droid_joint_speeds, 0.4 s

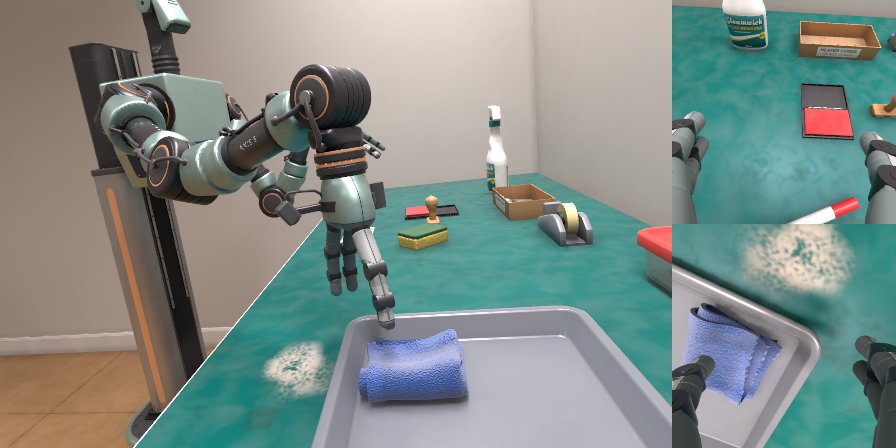R joints 54 40 49 21 -105 -145, 570 -601 77, 3 -5 -100, -47 88 -6, 121, tips 0 -70 146, 12 68 147, -12 69 147. L joints 19 0 136 0 -107 90, 541 238 182, 74 0 -67, 0 -100 0, 126, tips 0 75 145, 12 -74 147, -12 -74 147. Torso joints 532. Camera 647 -1089 282, -19 96 -22, 98 16 -13

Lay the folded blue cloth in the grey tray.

[0.07, 0.00, -0.13, -0.07, 0.15, 0.26, 0.28, 0.000, 0.020, 0.000, 0.000, -0.036, 0.000, 0.000, -0.036, 0.000, 0.00, 0.00, 0.00, 0.00, 0.00, 0.00, 0.00, 0.000, 0.000, 0.000, 0.000, 0.000, 0.000, 0.000, 0.000, 0.000, 0.000]
